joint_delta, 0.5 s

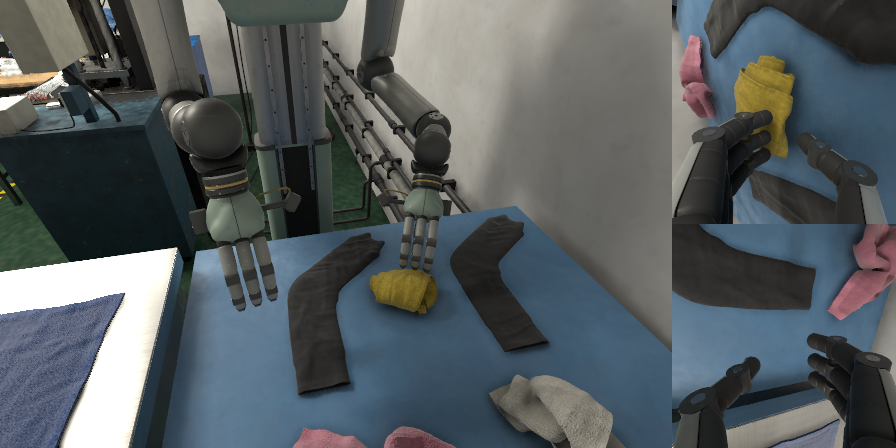R joints 1 2 -14 110 -9 -89 14, 525 -126 982, 37 6 -93, 92 14 37, 50, tips 0 -35 145, 23 32 146, 0 33 147, -23 33 146. L joints -24 -1 11 108 -37 -40 -2, 439 184 882, 61 -31 -73, -65 34 -68, 27, tips 0 23 145, 23 -21 147, 0 -21 146, -23 -21 147. Torso joints 936. Base. Camera 898 -68 1378, -77 15 -62, 21 98 -2

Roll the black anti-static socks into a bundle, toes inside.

R500500500500500500500501t500499500i500501500m500500500r500500500 L490503497555487422532501t500500500i500500500m500500500r500500500 B500500500
